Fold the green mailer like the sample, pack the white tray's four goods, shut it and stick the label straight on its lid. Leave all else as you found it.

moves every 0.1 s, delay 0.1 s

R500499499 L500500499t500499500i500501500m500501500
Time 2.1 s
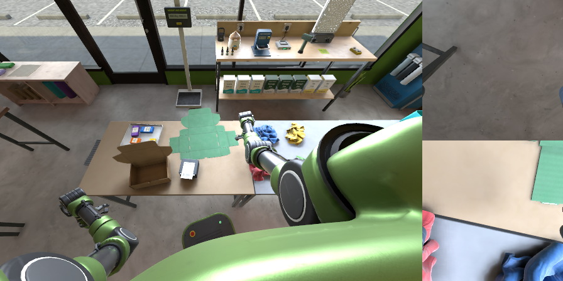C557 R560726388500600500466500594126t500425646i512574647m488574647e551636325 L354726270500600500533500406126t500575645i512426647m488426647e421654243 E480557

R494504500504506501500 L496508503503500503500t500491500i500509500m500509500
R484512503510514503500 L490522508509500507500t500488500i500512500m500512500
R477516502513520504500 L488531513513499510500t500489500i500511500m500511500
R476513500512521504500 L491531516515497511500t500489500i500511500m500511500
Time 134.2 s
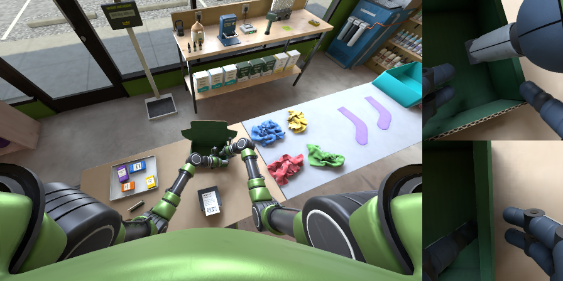C560 R528727355498598521600502503021t500480646i512518646m488519646e554655258 L517718343542578545589473463061t500534646i512456647m488456647e444656247 E500560

R500472498e500472500 L500472498t500511500e500472500
R500479499e500472502 L500478499t500509500e501472502
Re500479502 Lt500505500e501480502
hold
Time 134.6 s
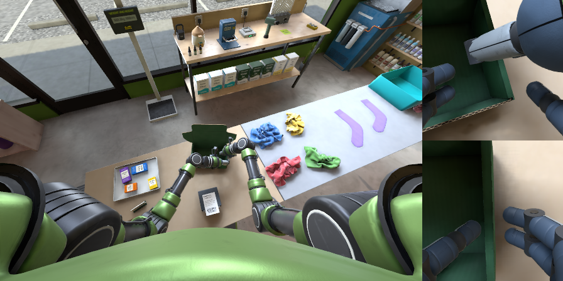C560 R528727355498598522600502503022t500480645i512518646m488519646e554655259 L517718343542579546589474463071t500544646i512456647m488456647e444656248 E500560

hold
hold
hold
hold
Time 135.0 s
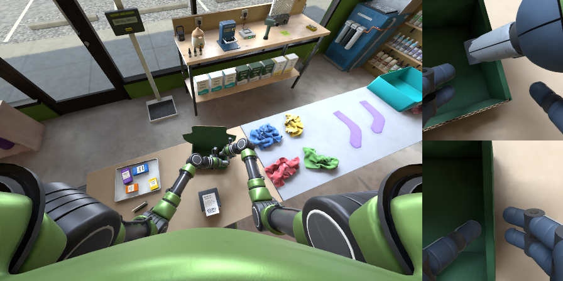C560 R528728355498598521600502504022t500480645i512518646m488519646e554656259 L517719343542579546589474463072t500545646i512456647m488456647e444657248 E500560

R507480503509491501500t500496500i500504500m500504500 L484499497499494501500t500502500i500497500m500498500
R514462508518482502500 L466499496496486502500
R519448511526475503500 L444499494494477504500i500498500
R520446512529472503500t500499500 L431498493492471504500
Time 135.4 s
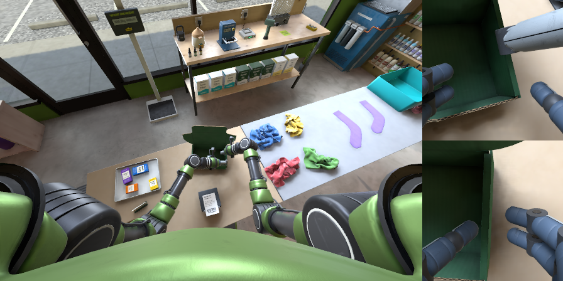C560 R531720357492594535598502518028t500476645i512522646m488522646e555657255 L509719342535581547593475474075t500547646i512454647m488455647e442657242 E500560

R520448513531471503500 L421499493490467504500
R519451515531471503500 L417500493490465504500
R518453517531471503500 L415501494489463504500
R517455519531472503500 L415502494489463503500
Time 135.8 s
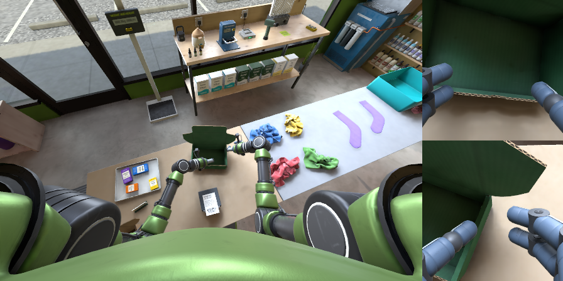C560 R537703363474577558588494547029t500476645i512522646m488523646e556657253 L483719341514587547597478512076t500547646i512454647m488454647e441655230 E500560

R517456521531472503500 L415502494489462502500
R516457522531472503500 L415502494490462502500
R515458524531472503500 L414502494490461501500
R513460524530473503500 L414502495491461501500
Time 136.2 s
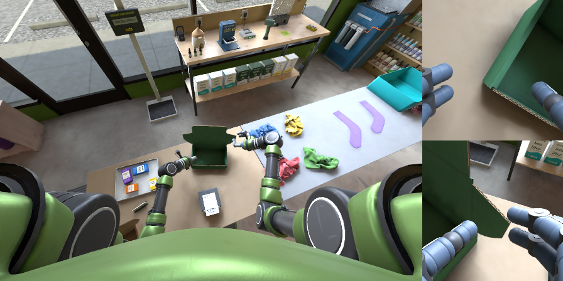C560 R542689370452554569570477567029t500476645i512522646m488523646e558656260 L456720339495592538584483552076t500547646i512454647m488454647e445653224 E500560

R509471518522480503500 L413503495491460501500
L413504495491460501500
R501493503 L413504495492460500500
R499497499502499500500 L412504495493460500500
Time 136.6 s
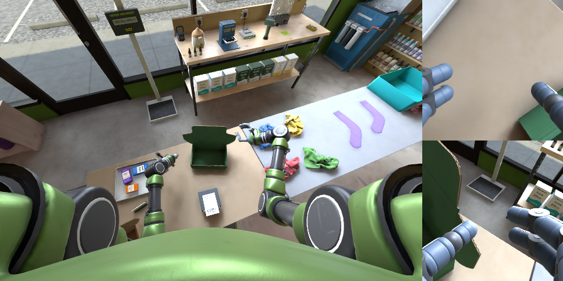C560 R543682375439540568559465573029t500476645i512522646m488523646e561655267 L432721337484595525559489580076t500547646i512454647m488454647e449654225 E500560

R499498499 L412505494494460500500
L412504495494460501500
L412505495494460501500
L412504496495461502500
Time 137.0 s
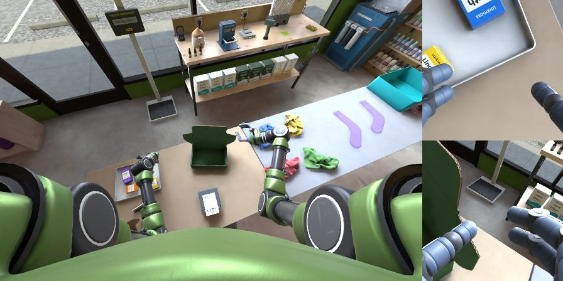C560 R543681375438539569559464573029t500476645i512522646m488523646e561655267 L401723336476597508514495599076t500547646i512454647m488454647e451656238 E500560

L412504495496461502500
L416504495496463503500
L438502495497473503500
L464500497
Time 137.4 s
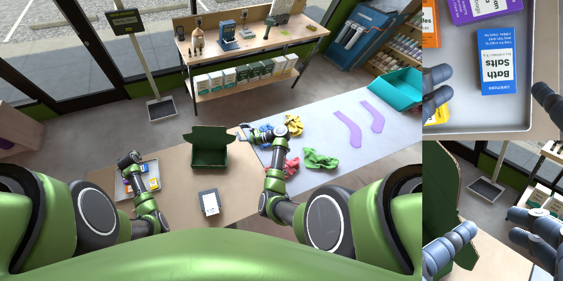C560 R544681375438539569559464573029t500476645i512522646m488523646e561655267 L375725334475597494475500597076t500547646i512454647m488454647e444657251 E500560

hold
hold
hold
hold
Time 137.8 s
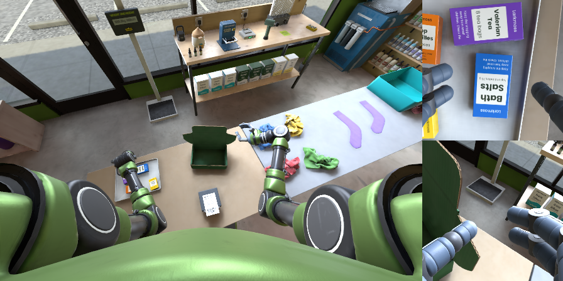C560 R543681375439539569559464573029t500476645i512522646m488523646e561655267 L372725334474596492470500595076t500547646i512454647m488454647e442657253 E500560

hold
hold
R500499498
hold
hold
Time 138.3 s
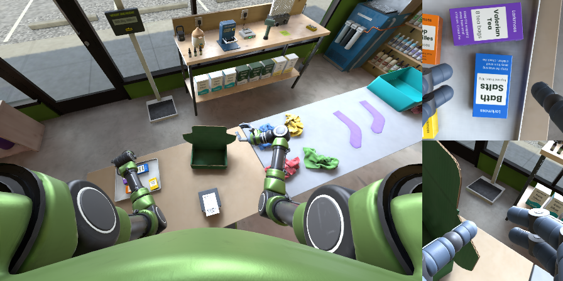C560 R544681375439539569559464573029t500476645i512522646m488523646e561655267 L372725334474596492470500595076t500547646i512454647m488454647e442657253 E500560

hold
hold
L507516500501499500500i500501500m500501500
L513533502501498500500
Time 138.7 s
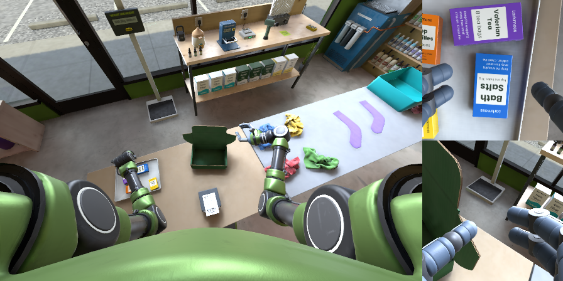C560 R544681374439539569559464573029t500476645i512522646m488523646e561655267 L372725334474596492470500595076t500547646i512454647m488454647e442657253 E500560

L515547502
L512550501500498500500
L507545500
L503536500
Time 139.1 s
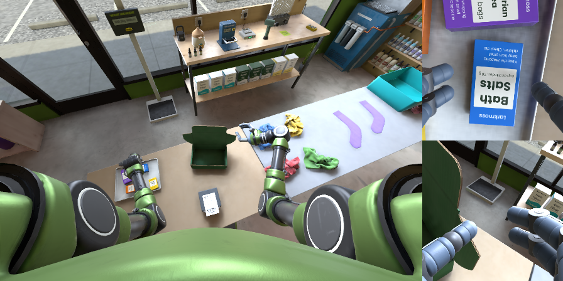C560 R544681374439539569559465573029t500476645i512522646m488523646e561655267 L376740334474596491467500595075t500547646i512455647m488455647e441657255 E500560

L501523499
hold
hold
hold
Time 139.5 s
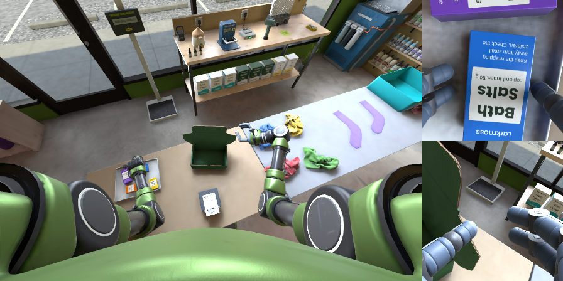C560 R544681374439539569559464573029t500476645i512522646m488523646e561655267 L376746334474596491467500595075t500547646i512455647m488455647e440656257 E500560

hold
Lt500492500i500508500m500508500
Lt500489500i500512500m500512500
Lt500489500i500512500m500512500
Lt500497500i500511500m500511500
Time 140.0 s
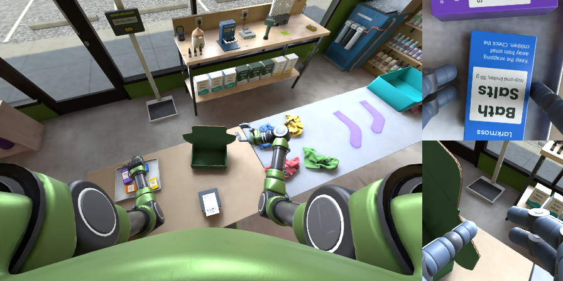C560 R544681374439539569559465573029t500476645i512522646m488523646e561655267 L376746334474596491467500595060t500540646i512462647m488462647e440656257 E500560

Lt500496499i500503500m500503500
Lt500493498i500503499m500504499
Lt500489498i500503499
Lt500491499i500505499m500504499
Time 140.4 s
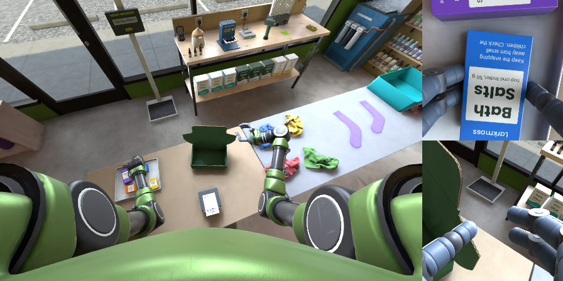C560 R544681374439539569559464573029t500476645i512522646m488523646e561655267 L376746334474596491467500595053t500536645i512466647m488466646e440656257 E500560

Lt500491499i500507499m500506499
Lt500492499i500508499
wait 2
L500489499
L501479499
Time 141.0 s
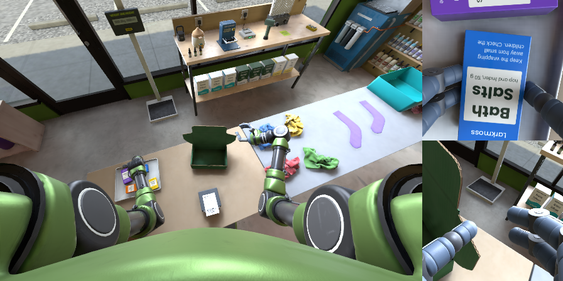C560 R544681374439539569559464573029t500476645i512522646m488523646e561655267 L376746334474596491467500595052t500535645i512466647m488466646e440656257 E500560

L506475501500503500500
L514478502500506499500
L527482505500512499500
L540483508500517499500
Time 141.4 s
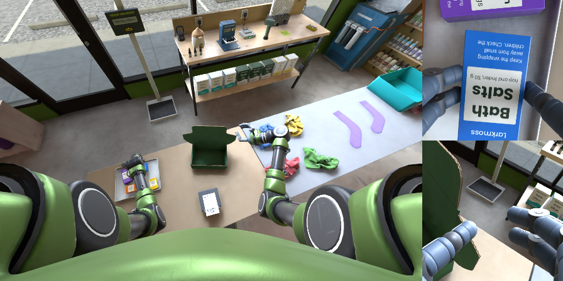C560 R544681374439539569559464573029t500476645i512522646m488523646e561655267 L379740335474596492471500596052t500535645i512466647m488466646e442657254 E500560

L556481512500523499500
L569480514500528499500
L578479517500531499500
L581479518499533499500
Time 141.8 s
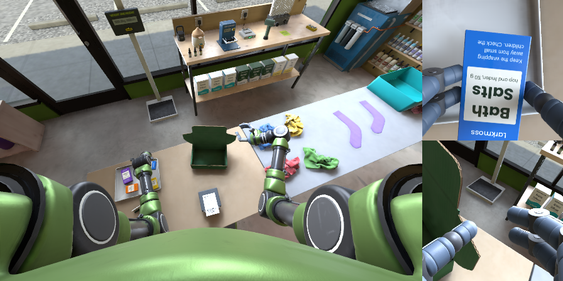C560 R544681374439539569559465573029t500476645i512522646m488523646e561655267 L399733340473596499500501600052t500535645i512466647m488466646e447657245 E500560

L583479518499534499500
L584480517499534500500
L584480517499534500500
L584480516499534500500
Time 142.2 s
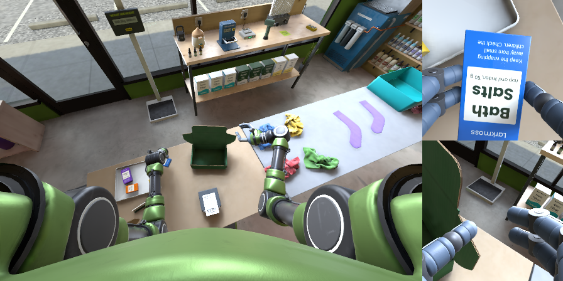C560 R543681375439539569559465573029t500476645i512522646m488523646e561655267 L425727346474596508536502593052t500535645i512466647m488466646e446657241 E500560

L584481515499534500500
L585482514499534500500
L586484514499535500500
L586487513499535500500
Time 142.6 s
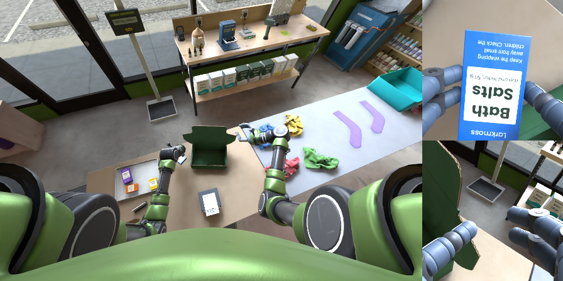C560 R543681375439539569559464573029t500476645i512522646m488523646e561655267 L452721351477596515567504574052t500535645i512466647m488466646e444657243 E500560

L585492512499536499500
L582498511500535499500
L577506510500534498500
L572514509501532498500
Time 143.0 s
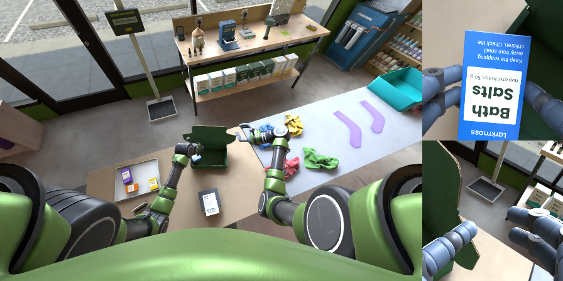C560 R543681374439539569559465573029t500476645i512522646m488523646e561655267 L478720354484596522590505543052t500535645i512466647m488466646e446657252 E500560

L566524509501530497500
L560531508501528497500
L552536508501525497500
L543538506501521497500
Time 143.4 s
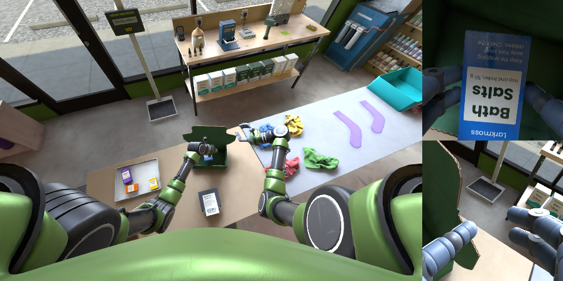C560 R543681374439539569559465573029t500476645i512522646m488523646e561655267 L498729357494596527599503513052t500535645i512466647m488466646e450656263 E500560

L530538504501515497500
L518536503501510498500
L509533501
L504529500
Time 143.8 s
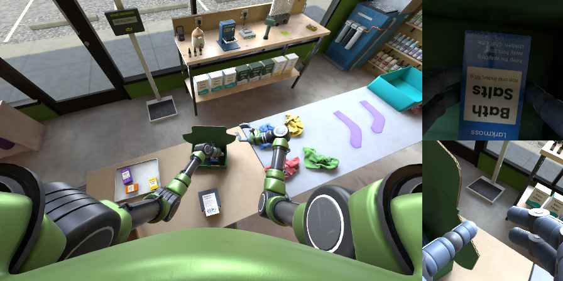C560 R543681374439539569559465573029t500476645i512522646m488523646e561655266 L506740358500596528600501500052t500535645i512466647m488466646e454654269 E500560

L501520499
hold
hold
hold
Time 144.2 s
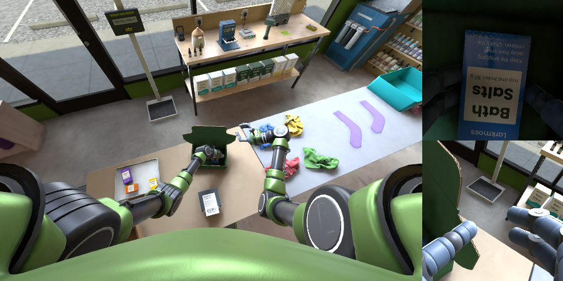C560 R543681374439539569559465573029t500476645i512522646m488523646e561655266 L507746359500596528600500499052t500535645i512466647m488466646e456653274 E500560

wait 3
L499500499t500496500i500504500m500503500
Lt500501500i500501500m500501500
Lt500501500i500498500m500498500
Lt500503500i500497500m500497500
Lt500503500i500496500m500496500
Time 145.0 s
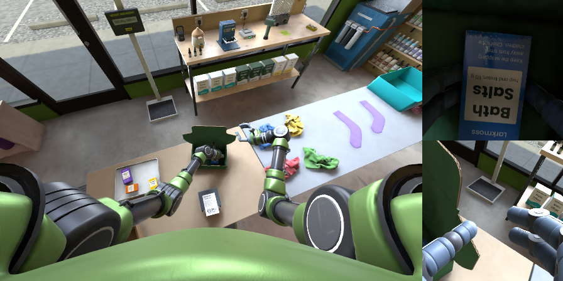C560 R543681374438539569559465573029t500476645i512522646m488523646e561655266 L507746359500596528600500499055t500537645i512465647m488465646e456653274 E500560

Lt500507500i500493500m500493500
hold
Li500495500
hold
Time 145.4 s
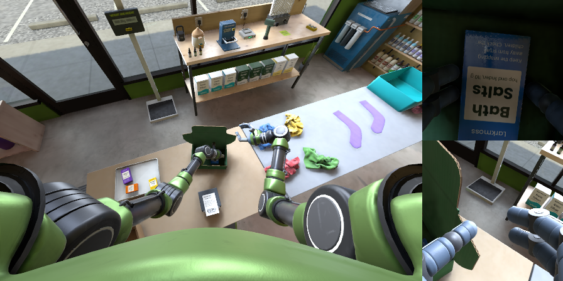C560 R543681374438539569559465573029t500476645i512522646m488523646e561655267 L507746359500596528600500499068t500543645i512459647m488458646e456653274 E500560

hold
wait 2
L500490499
L500474499
L500462499
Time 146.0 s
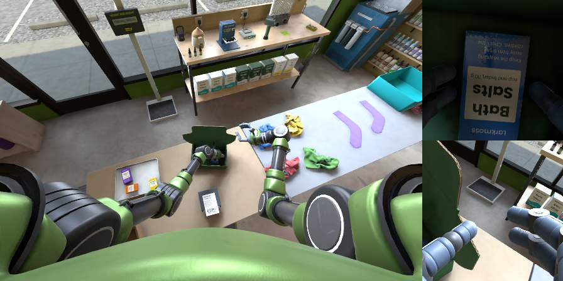C560 R543681374438539569559465573029t500476645i512522646m488523646e561655266 L507744359500596528600500499070t500544645i512457647m488457646e456653272 E500560

L499457499
L495463498
L489471496500499500500
L477478493500498500500
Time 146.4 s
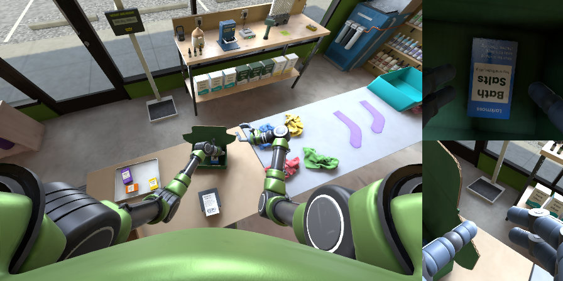C560 R543681374438539569559465573029t500476645i512522646m488523646e561655267 L506732359500596528600500499070t500544645i512457647m488457646e453655267 E500560

L463480489501496501500
L447480485502495501500
L432479481502493502500
L421481479502493501500
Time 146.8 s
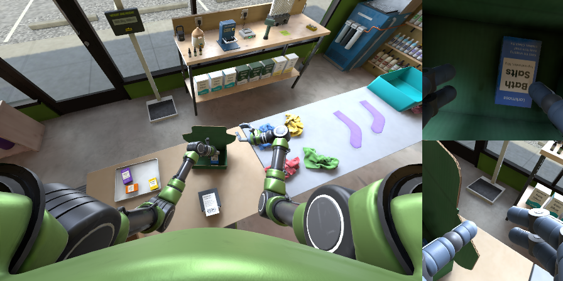C560 R543681374438539569559465573029t500476645i512522646m488523646e561655266 L492726355498596529600501504070t500544645i512457647m488457646e447656257 E500560

L415484478502492502500
L413488479502492501500
L412493479503491502500
L411497480503491501500
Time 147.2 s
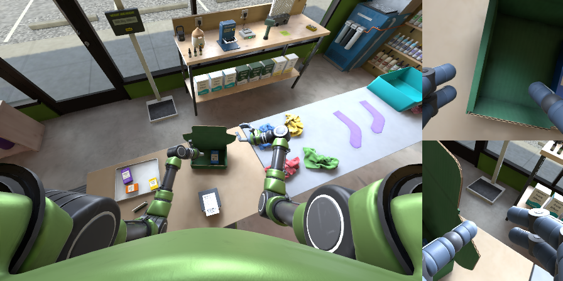C560 R544681374438539569559465573029t500476645i512522646m488523646e561655267 L468721349496595531599501511070t500544645i512457647m488457646e444657247 E500560

L410500480503491501500
L410502481502492501500
L410504481502492501500
L410505481502492501500
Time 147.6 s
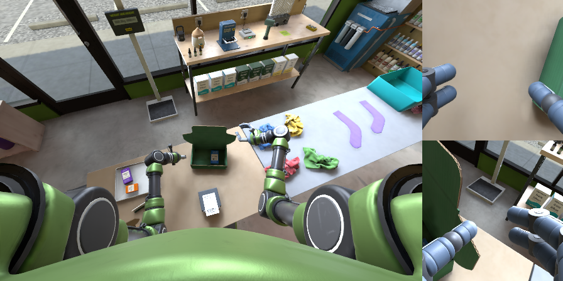C560 R543681375438539569559465573029t500476645i512522646m488523646e561655267 L436721343492594533598501521070t500544645i512457647m488457646e448656239 E500560

L410506481502491501500
L410506481502491501500
L410505481502491501500
L410505481502492501500
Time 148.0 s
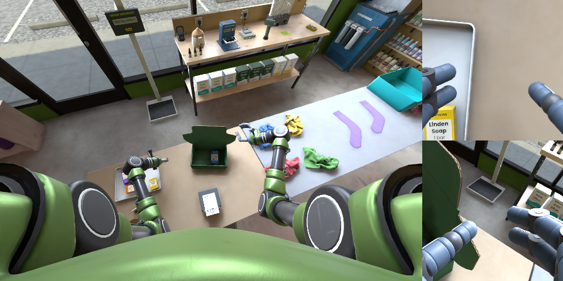C560 R543681375438539569559465573029t500476645i512522646m488523646e561655267 L408723337489593535595500530070t500544645i512457647m488457646e448657244 E500560

L409504481502492501500
L409504481502492501500
L409503481502491501500
L409502480502491501500
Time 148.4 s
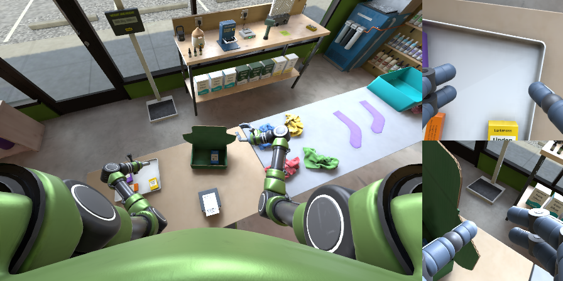C560 R544681375438539569559465573029t500476645i512522646m488523646e561655267 L380724332486592536592499538070t500544645i512457647m488457646e439657253 E500560

L410501480502491501500
L425500483501493501500
L451499488
hold
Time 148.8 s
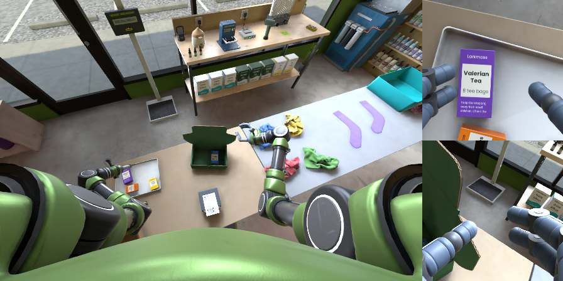C560 R544681374439539569559464573029t500476645i512522646m488523646e562655267 L355725327483591537589499545070t500544645i512457647m488457646e424654260 E500560

hold
hold
hold
hold
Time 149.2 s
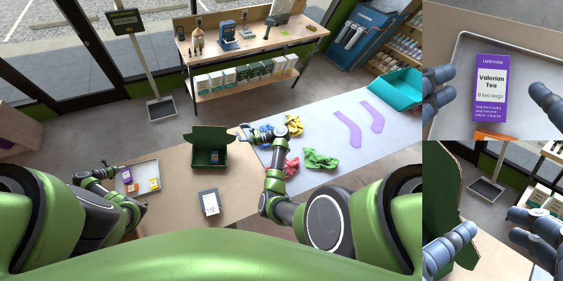C560 R544681374439539569559464573029t500476645i512522646m488523646e561655267 L353725326482591536589499546070t500544645i512457647m488457646e423654260 E500560

hold
L502517497500499501500t500501500i500499500m500498500
L504534495
L505547494
